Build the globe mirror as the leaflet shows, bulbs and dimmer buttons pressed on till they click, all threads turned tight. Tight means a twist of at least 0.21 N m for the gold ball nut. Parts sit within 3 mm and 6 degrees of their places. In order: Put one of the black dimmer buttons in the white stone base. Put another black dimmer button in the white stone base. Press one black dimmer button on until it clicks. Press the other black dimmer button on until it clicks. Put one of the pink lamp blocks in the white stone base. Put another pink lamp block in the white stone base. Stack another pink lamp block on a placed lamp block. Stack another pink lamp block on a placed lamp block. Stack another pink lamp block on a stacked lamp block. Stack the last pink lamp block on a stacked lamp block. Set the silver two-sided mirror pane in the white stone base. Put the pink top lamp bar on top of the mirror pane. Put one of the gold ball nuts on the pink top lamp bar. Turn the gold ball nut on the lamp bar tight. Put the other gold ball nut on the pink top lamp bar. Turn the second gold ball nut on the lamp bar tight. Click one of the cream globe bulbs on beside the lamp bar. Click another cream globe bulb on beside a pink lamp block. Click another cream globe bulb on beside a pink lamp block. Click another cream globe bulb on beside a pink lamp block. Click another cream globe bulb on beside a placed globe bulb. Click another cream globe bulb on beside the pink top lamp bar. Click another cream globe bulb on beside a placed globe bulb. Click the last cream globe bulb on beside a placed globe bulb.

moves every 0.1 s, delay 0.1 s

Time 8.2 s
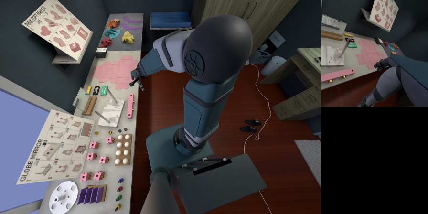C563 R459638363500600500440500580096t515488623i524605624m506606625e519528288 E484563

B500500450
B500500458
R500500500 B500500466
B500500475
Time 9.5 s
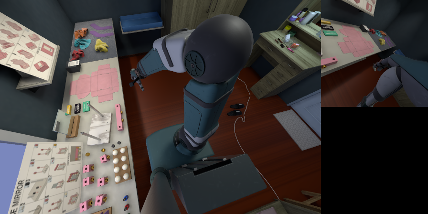C563 R459638363500600500441500581096t515488623i524605624m506606625e519528288 E485563

E584504
E612505
E635506
E652507
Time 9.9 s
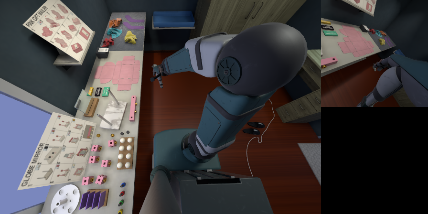C563 R501637368500600500468500595096t515488623i524605624m506606625e535527279 E502563

E662508
E663508
E657507
E642506
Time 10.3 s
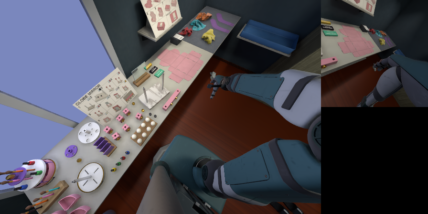C566 R595637328500600500543500590096t515488623i524605624m506606625e557527240 E546566

E621505
E593504
E561503
hold
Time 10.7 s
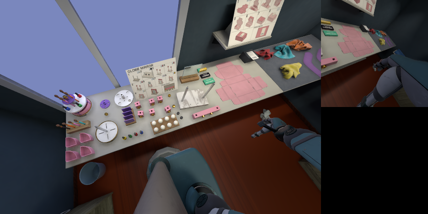C567 R629636268500600500582500558096t515488623i524605624m506606625e553526210 E576567

hold
hold
hold
hold
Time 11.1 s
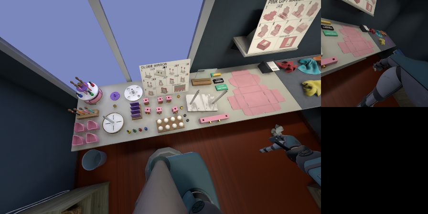C567 R632636258500600500586500551096t515488623i524605624m506606625e551526206 E580567

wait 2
R492507506500498500500t500511501i500485501m500488500
R483515512501496500500
R474523519501495501500t500514501i500488500m500488500
R467529524502493501500t500512500i500489500m500488500
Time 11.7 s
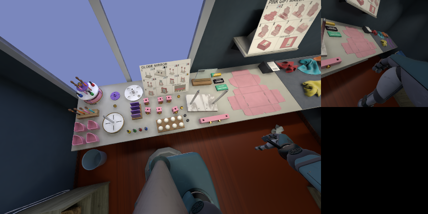C567 R627641262500600501584500555080t515498624i524591626m506596625e552527207 E580567

R464532527502492501500t500512500i500488500m500488500
R463532528502491501500t500511500i500488500m500488500
R462532528502491501500t500511500i500494500m500488500
R462533528502491502500t500509500i500495500m500495500
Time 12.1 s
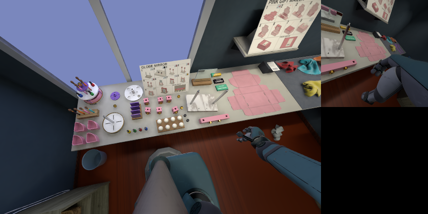C567 R609656274498600503575500566049t515514625i524577626m506579626e557530217 E580567

R462533528502491502500t500503500i500496500m500495500
R461533528502491502500t500503500
R461533529502491502500t500501500
R461533529502490502500t500507499i500496499m500496499
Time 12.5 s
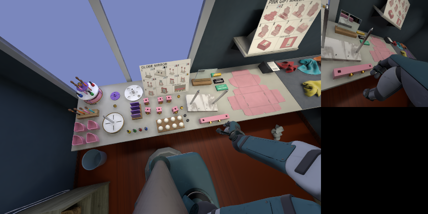C567 R593671285495600504565500576039t515519625i524573626m506574625e561537232 E580567

R461533529502490502500t500501500i500500499m500499500
R462533528502491502500i500501500
R462532528502491502500
R461532528501491502500
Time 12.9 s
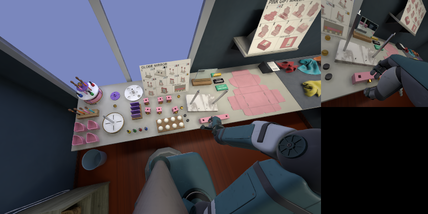C567 R579684295492600505556500583037t515521624i524573625m506573625e561545245 E580567

R461533528501491502500
R462533528502492502500
R465535526502493502500
R469536522501494502500
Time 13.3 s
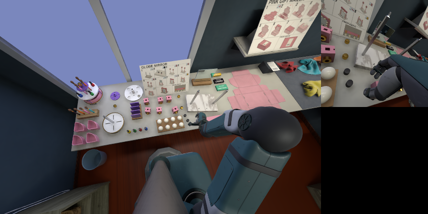C567 R561700308488599506543500590038t515520625i524573625m506573625e554562264 E580567

R480531514501496501500
R492524505
R498514501
R499505500500500500500
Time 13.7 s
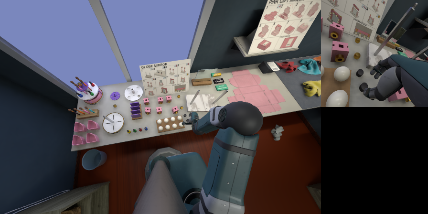C567 R556711312487599506540500592038t515520625i524573625m506573625e552571270 E580567

hold
hold
hold
hold
R500507500
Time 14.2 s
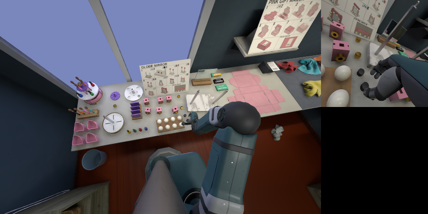C567 R556711312487599506540500592038t515520625i524573625m506573625e552572271 E580567

R500514500
R500518500
R500517501
R500515500
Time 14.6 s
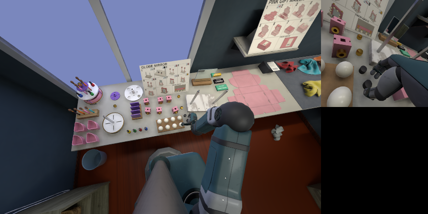C567 R556718312487599505540500592038t515520625i524573625m506573625e553579274 E580567

R500513499
R500508499
hold
hold
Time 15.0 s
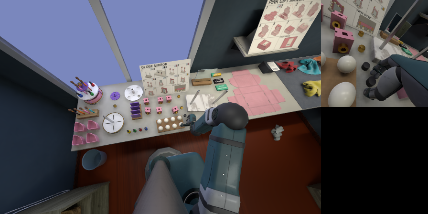C567 R556722312487599506540500592038t515520625i524573625m506573625e553582275 E580567

Rt500506500i500495500m500495500
hold
Ri500495500m500495500
Rt500505500i500495500m500495500
Rt500505500i500495500m500495500
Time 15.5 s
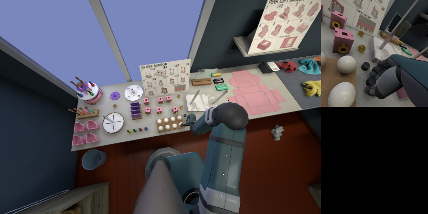C567 R556722312487599506540500592025t515527625i524567625m506567626e553582275 E580567

Rt500505500i500495500m500495500
Rt500505500i500495500m500495500
Rt500501500i500499500m500499500
Rt500506498i499498499m500498498
Rt501511496i499496498m500496497
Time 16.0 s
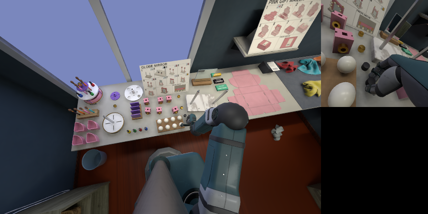C567 R556722312487599506540500592018t515529625i524563626m506563626e553582275 E580567

R500498500t501514495i499494498m500494497
R500490500t501513496
R501481501t501512497
R506474506500501500500m500494498
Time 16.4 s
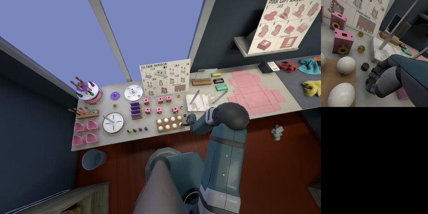C567 R556720312487599506540500592016t516532624i524563625m506563625e553581274 E580567

R513471513500502500500
R523477522500504500500
R531484529500505500500
R534488532500505500500
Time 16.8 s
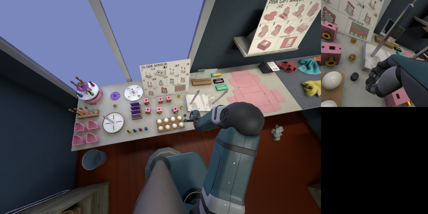C567 R561709318487599506543500590016t516531624i524563625m506563625e555571270 E580567

R534489532500505500500
R533492531500504500500
R530496527500503500500
R519504517500502500500
